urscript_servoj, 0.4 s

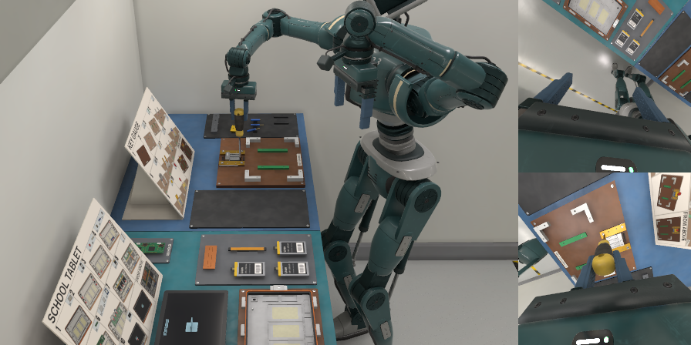R joints 87 66 -92 116 86 -86 -12, 404 -289 202, 1 0 -100, 88 -47 1, 31. L joints 160 61 -126 93 -58 115 -151, 359 379 521, 0 0 -100, 0 -100 0, 110. Torso joints 472. Base. Camera 960 1428 1109, -29 -80 -53, -94 34 0
servoj([1.5158, 1.1515, -1.6121, 2.0174, 1.5034, -1.4969, -0.2140]) # right
rq_move(183) # right
servoj([2.7868, 1.0682, -2.2071, 1.6288, -1.0145, 2.0124, -2.6360]) # left
rq_move(0) # left
set_torso([0.472])
set_base([0.000, 0.000, 0.0000])

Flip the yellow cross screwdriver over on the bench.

servoj([1.5116, 1.1490, -1.6439, 2.0187, 1.4950, -1.4705, -0.0963]) # right
rq_move(204) # right
servoj([2.7851, 1.0696, -2.2082, 1.6322, -1.0160, 2.0092, -2.6350]) # left
set_torso([0.473])
